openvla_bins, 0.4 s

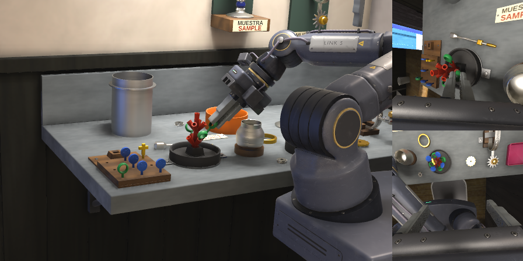R 405 -244 1451, -5 95 29, 88 -9 46, 110. L 47 -22 1471, -70 71 10, 64 55 54, 8. Base. Camera 499, 6 -95 -29

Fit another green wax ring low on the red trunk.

128 128 128 128 128 128 255 126 129 127 128 128 128 0 128 128 128
